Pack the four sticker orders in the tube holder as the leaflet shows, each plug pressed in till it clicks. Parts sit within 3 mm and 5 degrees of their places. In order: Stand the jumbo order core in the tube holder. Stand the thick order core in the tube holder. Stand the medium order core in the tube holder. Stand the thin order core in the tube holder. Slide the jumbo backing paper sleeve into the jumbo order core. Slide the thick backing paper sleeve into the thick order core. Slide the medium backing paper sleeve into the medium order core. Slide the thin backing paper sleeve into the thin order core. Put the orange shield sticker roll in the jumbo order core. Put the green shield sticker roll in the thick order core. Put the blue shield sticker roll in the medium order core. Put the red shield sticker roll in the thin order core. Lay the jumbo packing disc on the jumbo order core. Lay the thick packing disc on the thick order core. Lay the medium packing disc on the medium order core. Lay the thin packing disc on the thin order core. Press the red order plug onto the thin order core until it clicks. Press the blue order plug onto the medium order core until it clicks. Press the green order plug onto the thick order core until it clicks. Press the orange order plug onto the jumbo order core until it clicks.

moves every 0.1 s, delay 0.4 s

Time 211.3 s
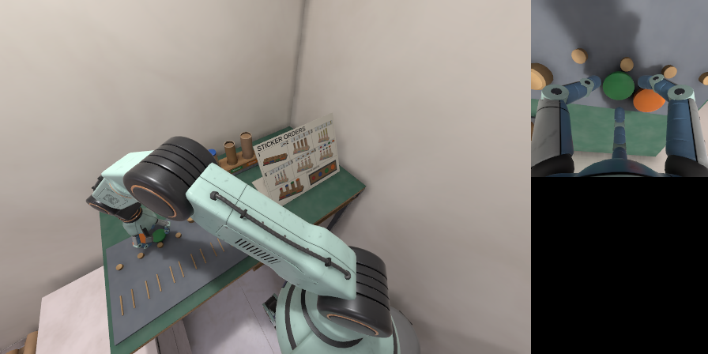C551 R393665316500600500403500477061t500461646i533519646m467520647e462552293

hold
Rt500505500i496498500m504497500
hold
Rt500505500i496498500m504497500
Rt500505500i496498500m505497500
Rt500505500i496498500m505498500
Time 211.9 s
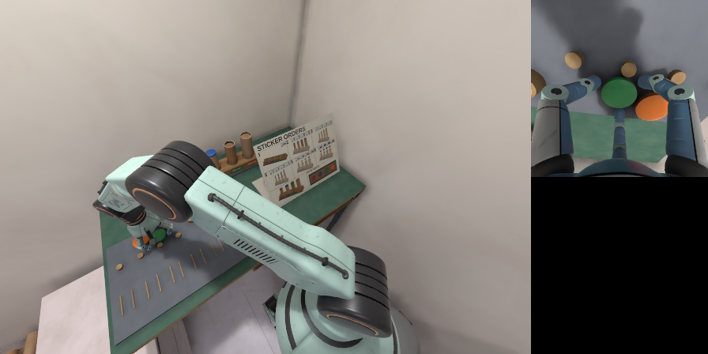C551 R393669316500600500403500477059t500462646i533519646m467519647e460555294

Rt500502500i496498500m502499500
Rt500510497i487492496m513492495
Rt500520491i474485487m526484486
R500498501t500529486i465480478m536479477
R502486503m535481479
R505474507500501500500
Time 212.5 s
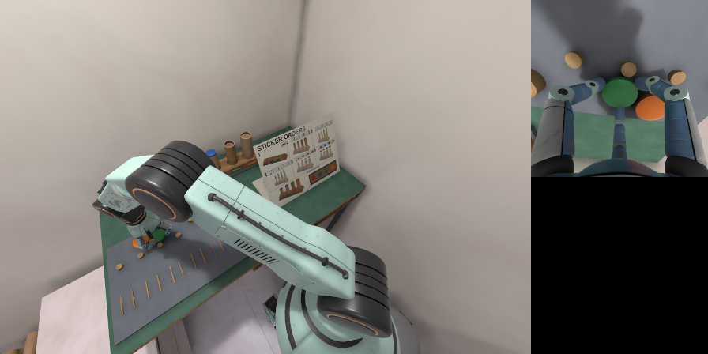C551 R393669316500600500403500477049t500468647i529517647m472516647e460555294

R513465519
R521462532500502500500
R526465541
R528469544500502499500
R529472545500503499500
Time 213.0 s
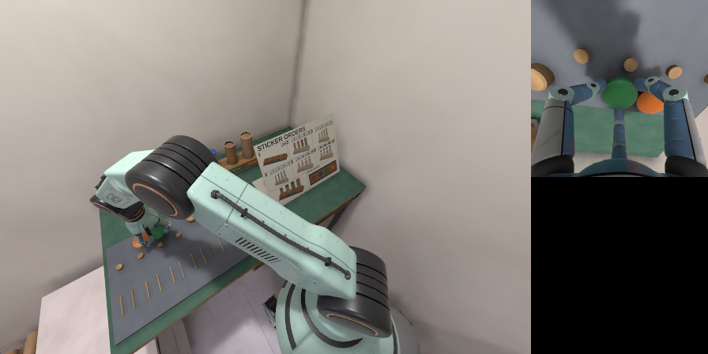C551 R395661319500600500403500478045t500471646i527516646m473515646e465549295

R530474547500503500500
R531476548500503500500
R531478548500503499500
R531480548500503499500
R531480549500503499500
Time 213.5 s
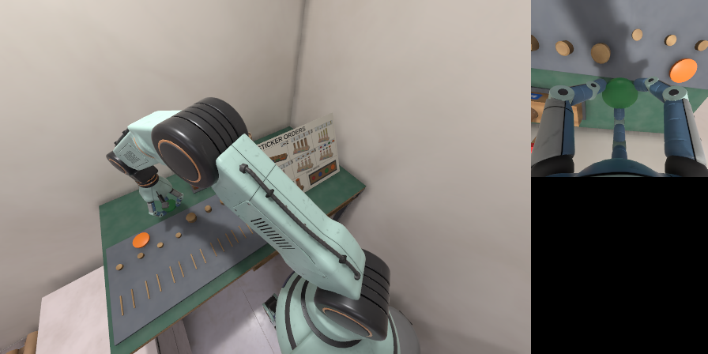C551 R409643341500600500402500482045t500471646i527516646m473515646e478539304

R532481549501503500500
R532484549501503500500
R532485550501503499500
R532487551500503499500
R533490551
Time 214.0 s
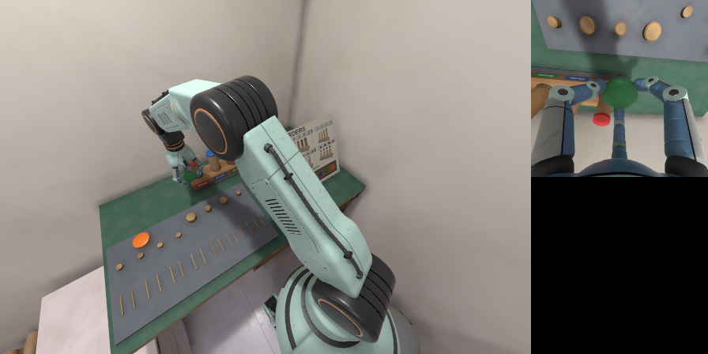C551 R426632368500600499401500487045t500471646i527516646m473515646e487537314

R533493550501502500500
R530498546501502500500
R526504541
R517510528500501500500
R509513515
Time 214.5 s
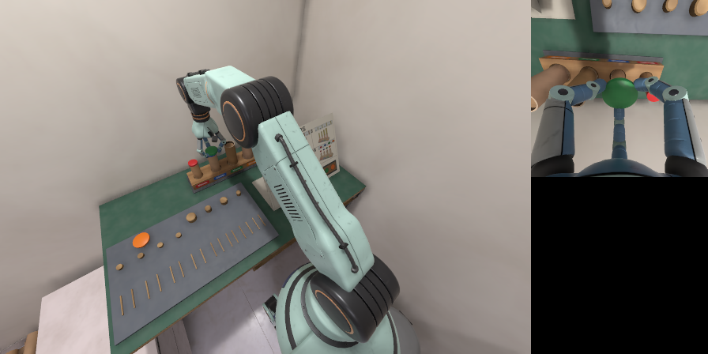C551 R443625392500600499400500492045t500471646i527516646m473515646e493543324

R504509506
hold
hold
hold
hold
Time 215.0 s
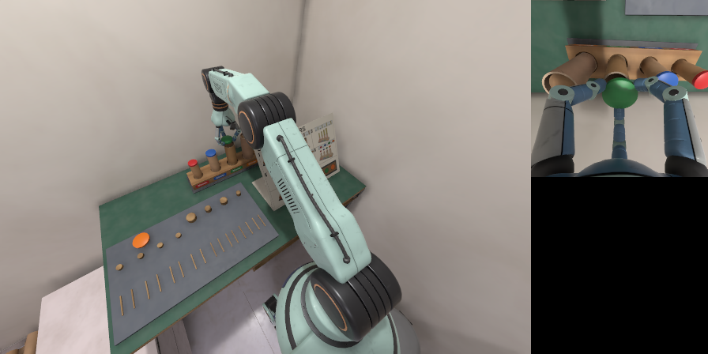C551 R455628411500600499400500494045t500471646i527516646m473515646e497555335

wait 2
R501504500
R502508500
R501509500t500526488m536482479
R500507500
R500506500
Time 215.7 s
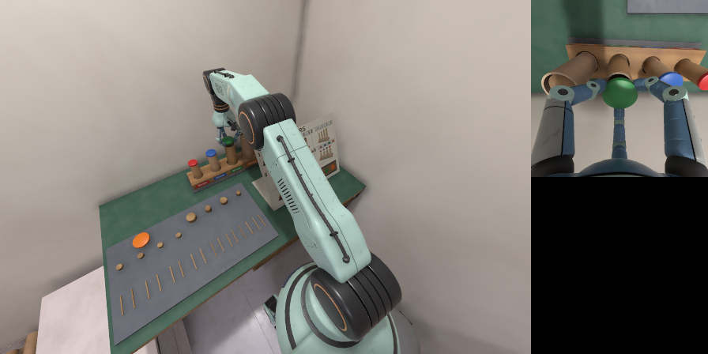C551 R455629411500600500400500494045t500471646i527516646m473515646e497555335

R500506500
R500507500
R500507500
R500509500
R500510500
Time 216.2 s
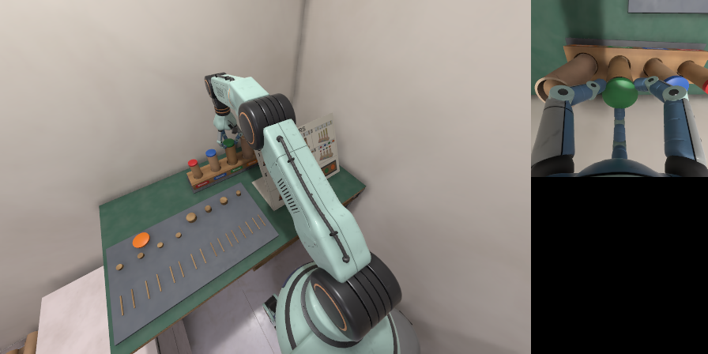C551 R455633411500600500400500494045t500471646i527516646m473516646e497555336

R500510500
R499509500
R499505500t500526488i467481481m534480480
R500501500
R499498500
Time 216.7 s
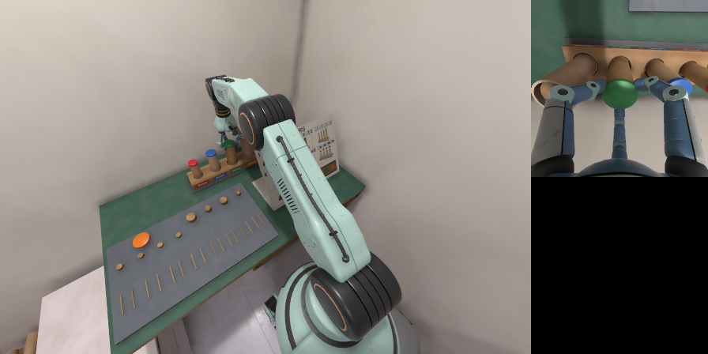C551 R455634411499600500400499494044t500471645i527516645m473516646e496555336

R499495500
R499495500500500501500
R500496500500500502500
hold
hold
hold
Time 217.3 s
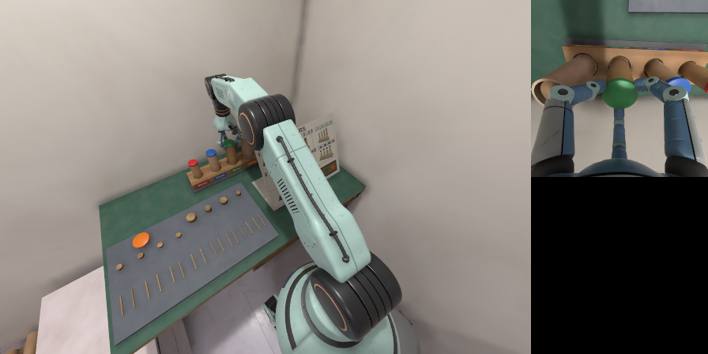C551 R455632411500600500400499494045t500471645i526516646m473515646e497555336

R500502500
R500504500i467480480m535482479
R500504500
R500503500
hold
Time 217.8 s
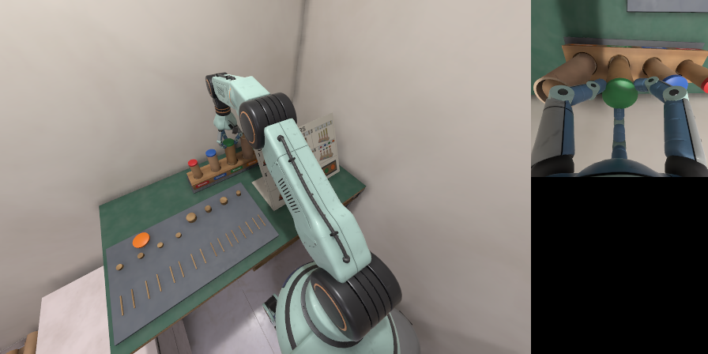C551 R455632411498600500400498494045t500471645i526516646m473515646e497555335

hold
Rt500520492i474484487m527485487
Rt500507498i490494497m510495497
Rt500499500i501500500m499500500
Rt500497500i502501500m498501500
R500501500t500496500i504502500m496502500
hold
Rt500498500
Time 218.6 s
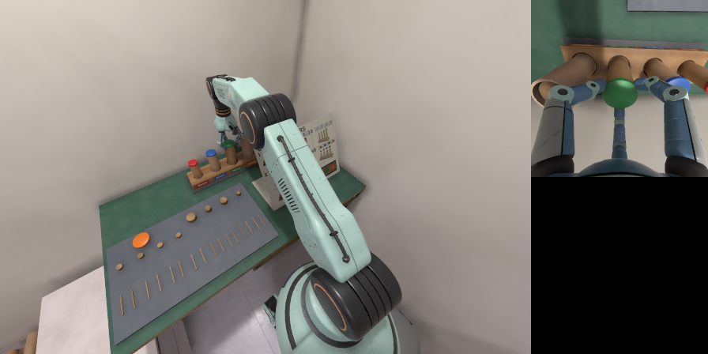C551 R455633411498600500400498494047t500469646i528516646m472516646e497555336

Rt500498500
Rt500498500m499501500
Rt500497501
Ri501501500
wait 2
R498488498500499500500t500496500i504502500m496502500
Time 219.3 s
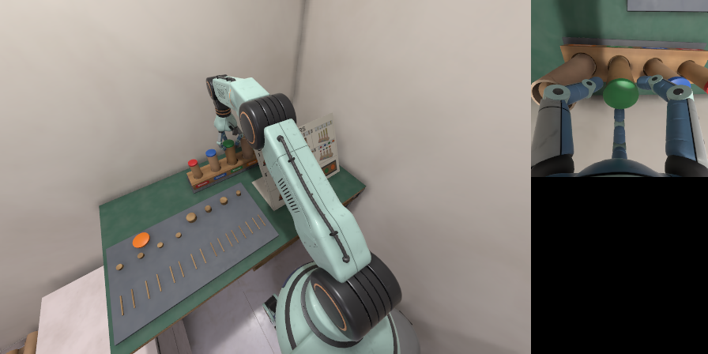C551 R455634411498600500400498494057t500464646i532518646m468518646e497555336

R495477493500498500500
R485479480500494500500
R474488465500490500500
R466496457500486500500
R464503454500484500500
R463509453500482499500
R464511454500481499500
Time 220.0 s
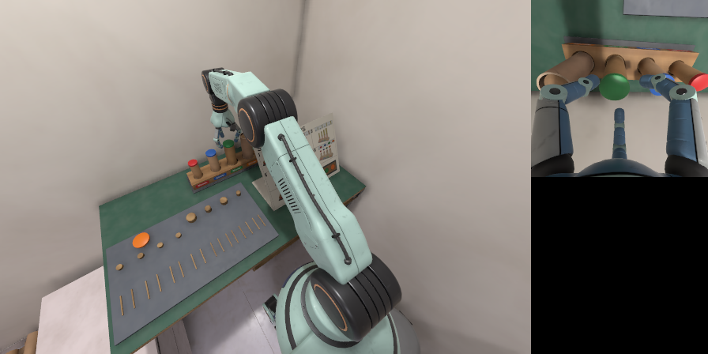C551 R450626405498600500401498488066t500459647i536521646m464520646e495548330

R464513454500479500500
R464514454500478500500
R465515454500478500500
R465517455500478500500
R464517454500477500500
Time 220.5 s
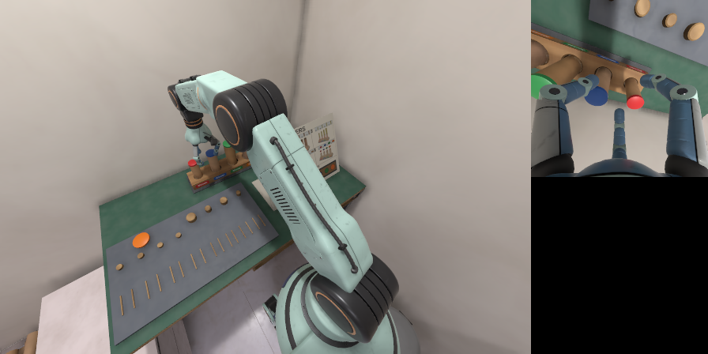C551 R431630380499600500410499456067t500459647i536521646m464521646e487541317

R464518454500477500500
R464518454500478500500
R465519455500479500500
R465519455500479501500
R466520455500481501500
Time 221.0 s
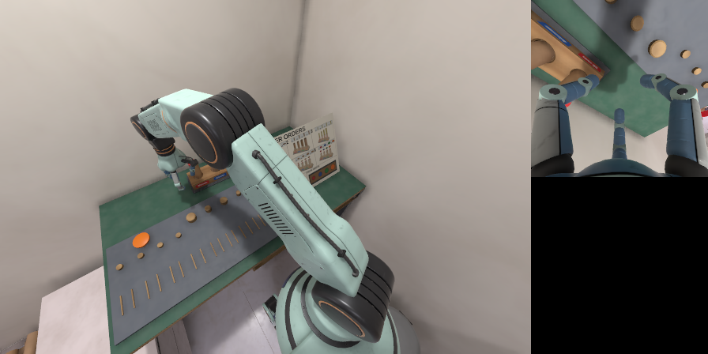C551 R411638355500600500437500423067t500459647i536521646m464521646e476543307

R465521455500483500500
R466521456500484500500
R469520460499487500500
R473518466499491501500
R480515475500495501500
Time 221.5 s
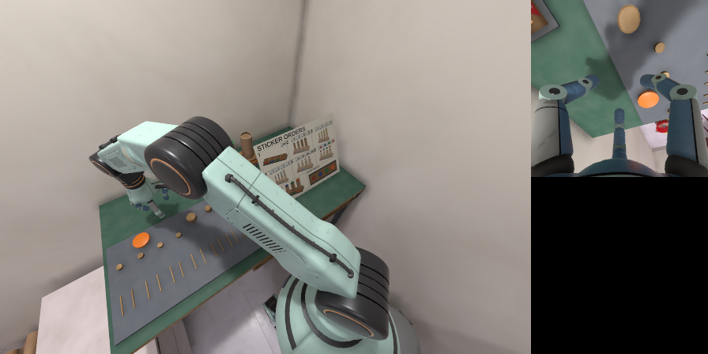C551 R392649330500600500470500405067t500459647i536521646m464521646e464552298

R488512484
R494506492
hold
hold
hold
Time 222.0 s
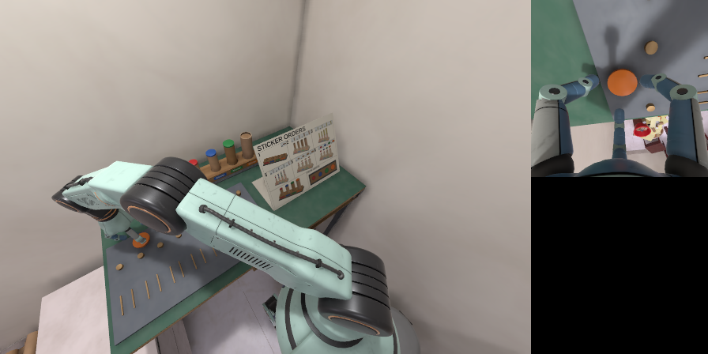C551 R378659312500600500488500401067t500459647i536521646m464521646e455563290

hold
hold
hold
R502510502
R504520503
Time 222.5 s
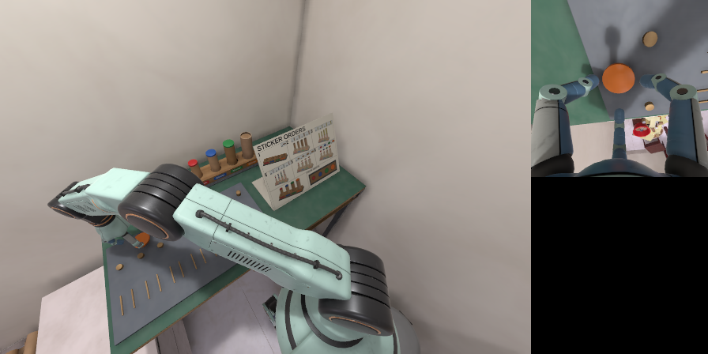C551 R377660311500600500488500401067t500459647i536521646m464521646e454564290

R503523502
R501519501
R501510500
R501503500
R500500500
hold
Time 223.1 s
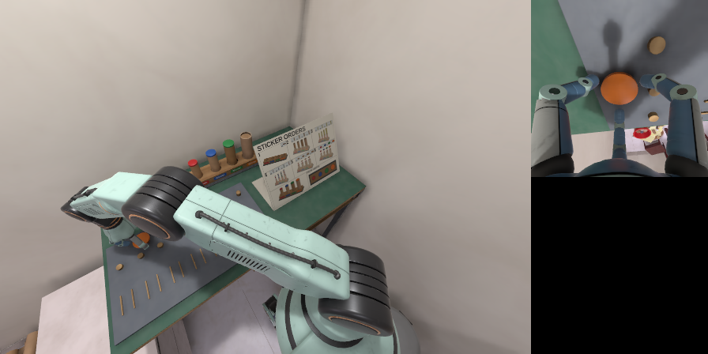C551 R378668312500600500488500401067t500459647i536521646m464521646e453567291

Rt500505500i496498500m504498500
hold
Rt500505500m504498500
Rt500505500i496498500m504498500
Rt500505500i496498500m504498500
Rt500505500i496498500m504498500
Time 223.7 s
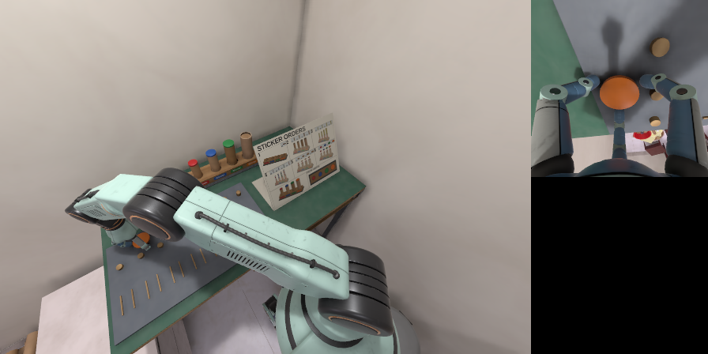C551 R378669312500600500488500401061t500462647i534520646m466519646e453567291

Rt500505498i494496498m507496498
Rt500516494i480488492m520488492
Rt500526488i468481483m532481483
Rt500529487i465480480m535479480
R500498500i465480481
R502488502500501500500t500527488
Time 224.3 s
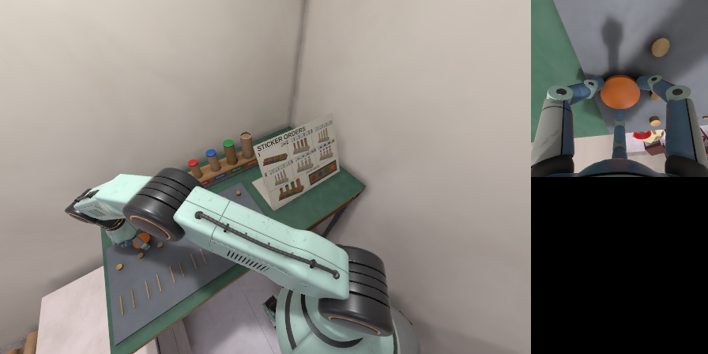C551 R378669312500600500488500401052t500467646i530518646m470518646e453567291

R506476507500503500500i466480481
R515468518500506500500
R525467529500509500500
R531469536500511500500
R534472539500513499500
R535475540499514499500
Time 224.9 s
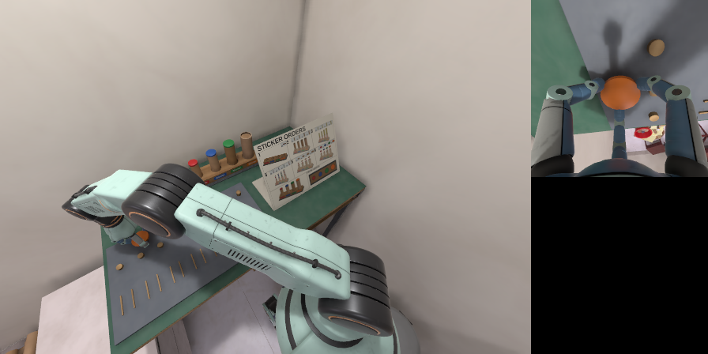C551 R380662314500600500485500401050t500468646i529517646m470517646e457560292

R535476541499515499500
R535478541500516499500
R536480542500517499500m535481480
R536481542500518500500
R536482542500518500500
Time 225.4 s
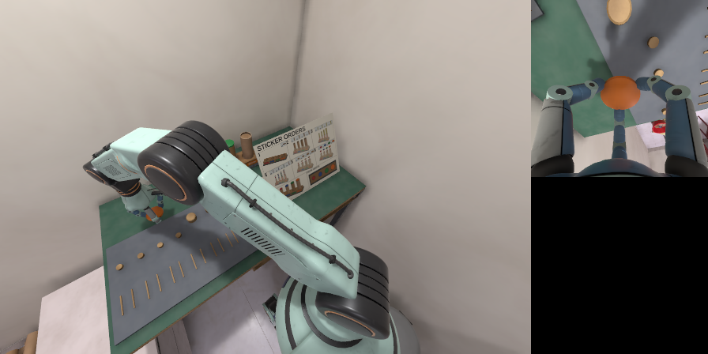C551 R395648332499600500465500406050t500468646i529517646m470517646e468548299

R536482542501519499500
R537484543500519499500
R537485543500519499500
R536485543500519500500
R537485543501518500500
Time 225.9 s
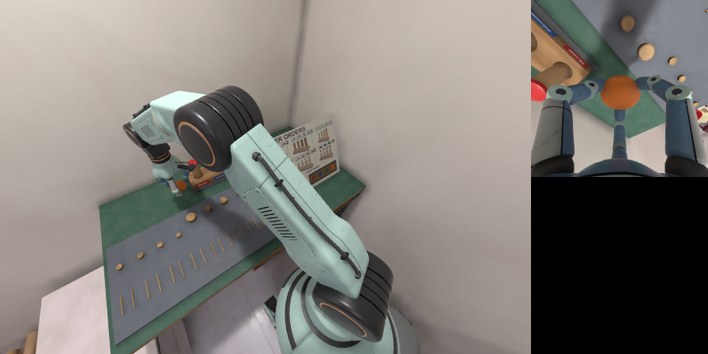C551 R417635357499600500434499425050t500468646i530517646m471517646e483538309

R537486543500518499500
R537487543500517499500i465481481
R537489544500516500500
R537490544501516500500
R538491544501515499500
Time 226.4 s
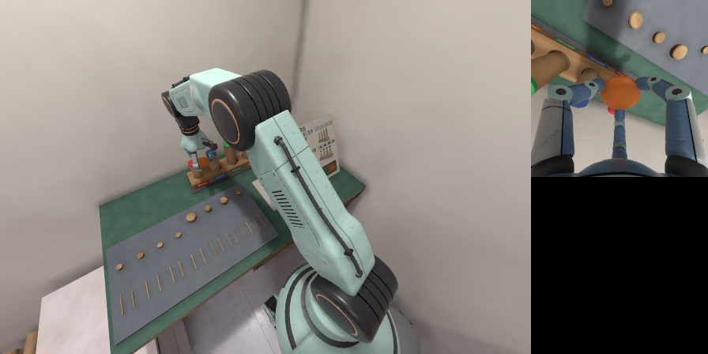C551 R437627380499600500412500453050t500468646i530517646m471517646e492538319

R538493544500513499500
R537496543500512500500
R535501540500509500500
R530505535501507500500
R519510523
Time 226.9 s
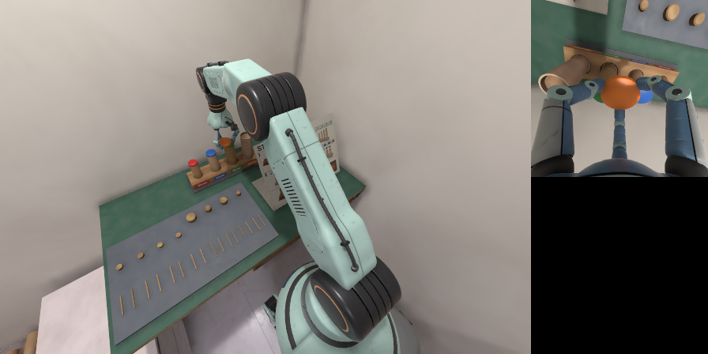C551 R458621404500600500402500481050t500468646i530517646m471517646e500545331

R510512513
R504508505
hold
hold
hold
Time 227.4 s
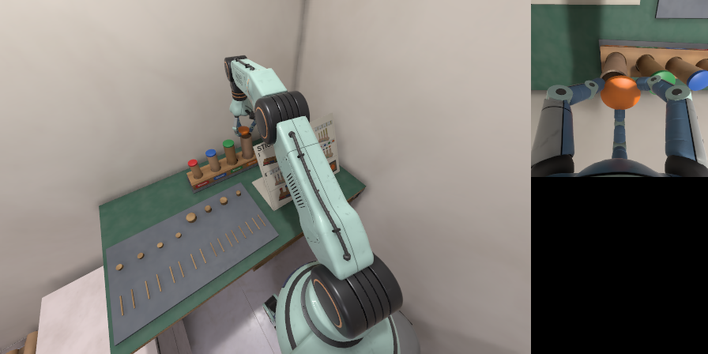C551 R473624422500600500400500494050t500468646i530517646m471517646e505557341

hold
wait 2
R500504500
R501507500
R501508500i465482481m535481481
R500506500
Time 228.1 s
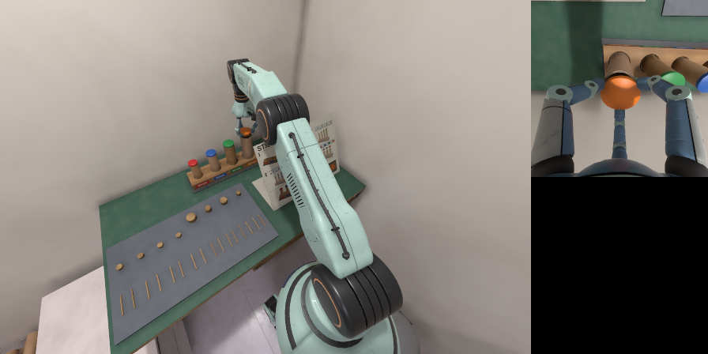C551 R474625422500600500400500494050t500468646i530517646m471517646e506557341

R500506500
R500507500
R500507500
R500507500
R500509500
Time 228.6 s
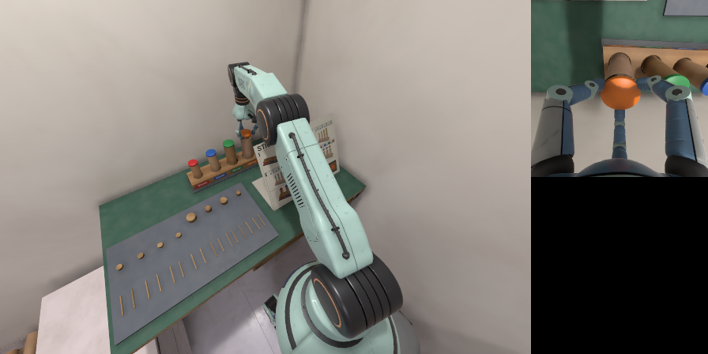C551 R474628422500600500400500494050t500469645i529518646m471517646e506558341

R500510501
hold
hold
R499505500
R499501500t500526490m536482481
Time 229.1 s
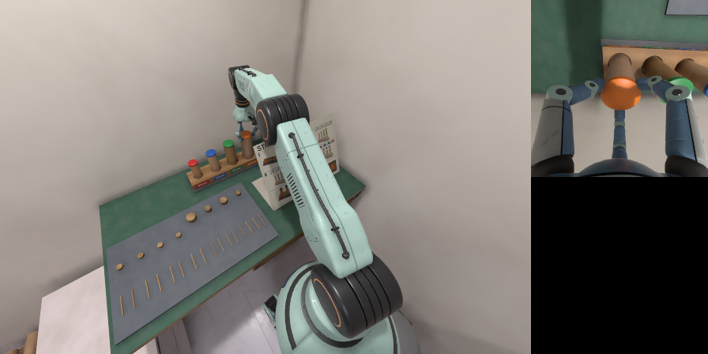C551 R474630423500600501400500494050t500469645i529518645m470517646e505558342

R499498500
R500495500
R501495500500501499500
R501496500500501498500
R500498500500500498500
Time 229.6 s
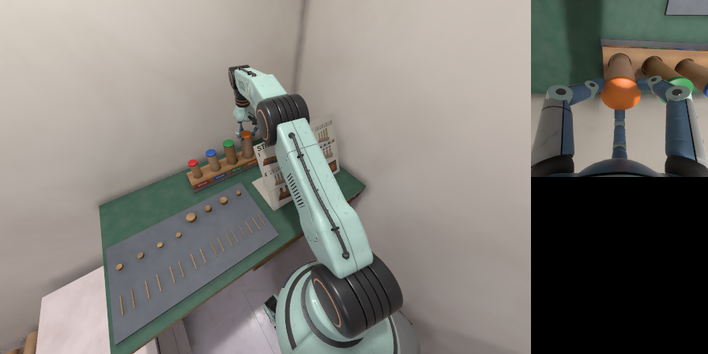C551 R474630422500600500400500494050t500469645i529518645m470517646e506558341

hold
hold
R500502500
R500504500
R500504500
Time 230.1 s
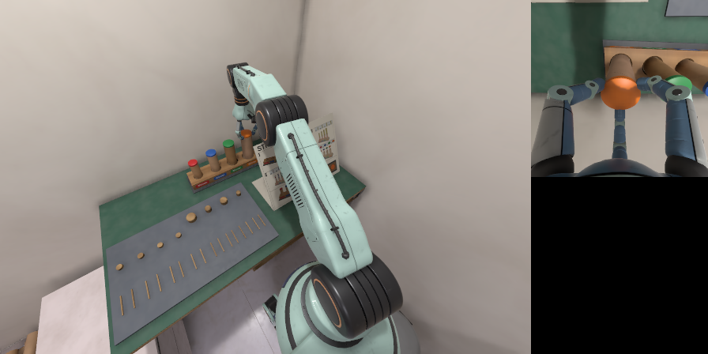C551 R474628422502600500400502494050t500469646i529518645m471518646e505558341

R500503500
hold
hold
Rt500520492i472486488m529486487
Rt500507498i490495497m510495497
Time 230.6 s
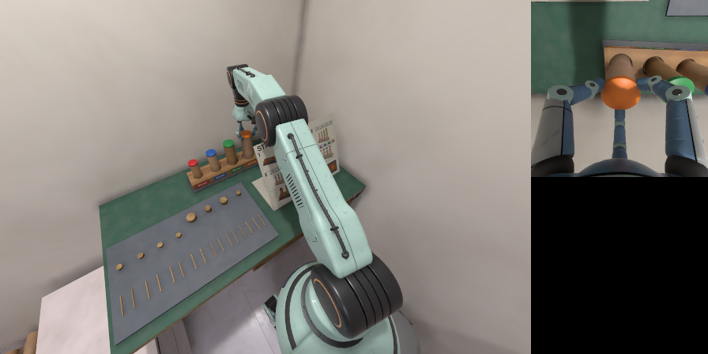C551 R474629422502600500400502494050t500469646i529518645m471518646e505559341

Rt500499500i501500500m499500500
Rt500497500i502501500m497501500
Rt500495500i504502500m496502500
Rt500492500i505503500m495503500
hold
Rt500497500i502500500m498501500
Ri500500501
hold
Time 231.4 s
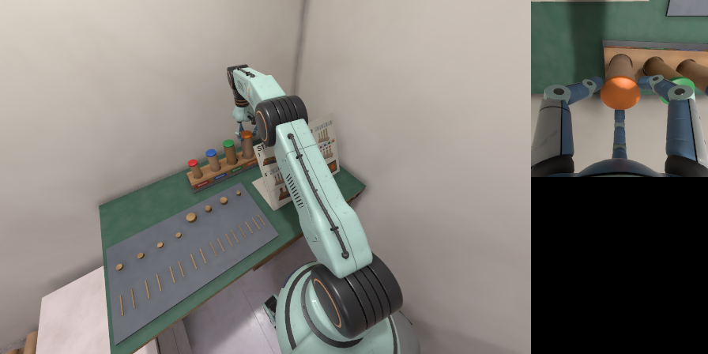C551 R474630422502600500400502494059t500464646i533520646m467519646e505559342

hold
R500487500t500487500i511506500m489506500
R501473497t500475501i521512500m479512501
R505462488t500465500i530517499m470517500
R509458479t500473501i527515500m474515500
R512463472i517509499
R513471470t500493499i507504499
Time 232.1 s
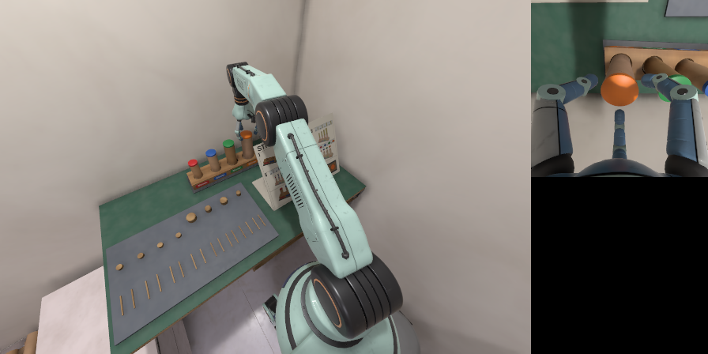C551 R474626422502600500400502494078t500453647i540524647m459524646e505558341

R511480474t500495499
R507486482t500497499
R504493491t500499500
Rt500501500
hold
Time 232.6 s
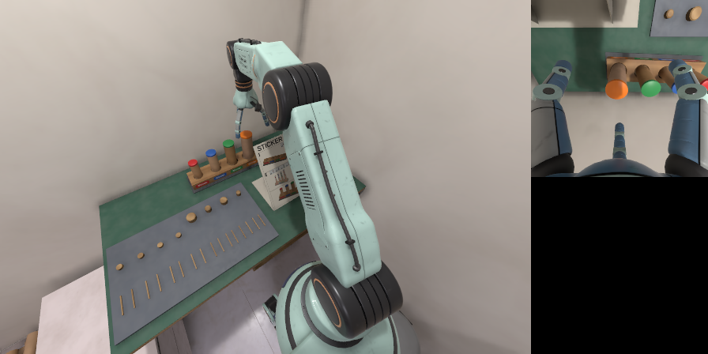C551 R480607409502600501400502494142t500418647i571541647m429541647e510535327

hold
hold
hold
hold
hold
